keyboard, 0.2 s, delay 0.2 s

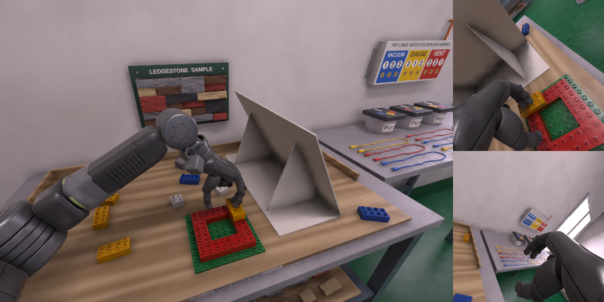R 380 68 260, 20 85 48, 33 -52 79, 51, tips 15 14 124, 24 79 125, 7 80 125, -10 40 66, -21 39 60. L -12 348 370, -9 100 -3, -95 -9 -31, 50, tips 15 -14 125, 24 -79 126, 6 -79 126, -10 -41 63, -22 -39 56. Base. Camera 428, 0 48 88, 100 1 0

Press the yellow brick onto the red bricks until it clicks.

R> s1 L> f6 s1 x1 ring 0 0 1 little 0 0 1
